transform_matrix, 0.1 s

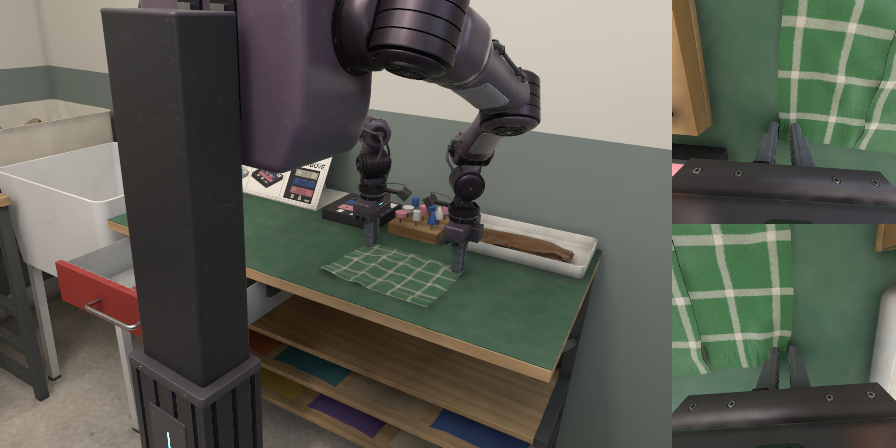R 573 -111 834, 6 0 -100, 100 4 6, 11. L 568 128 834, 6 0 -100, -100 -4 -6, 15. Base. Camera -527 -546 1404, 75 54 -38, 59 -81 2
right matrix: -0.041 0.997 0.058 0.573 0.999 0.041 0.001 -0.111 -0.002 0.058 -0.998 0.834; gripper: 0.011
left matrix: 0.039 -0.998 0.057 0.568 -0.999 -0.039 0.000 0.128 0.003 -0.057 -0.998 0.834; gripper: 0.015
base: 0.000 0.000 0.000

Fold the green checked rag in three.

right matrix: -0.041 0.987 0.153 0.570 0.999 0.040 0.008 -0.113 0.002 0.153 -0.988 0.834
left matrix: 0.038 -0.986 0.162 0.564 -0.999 -0.039 0.000 0.128 0.006 -0.162 -0.987 0.833; gripper: 0.011
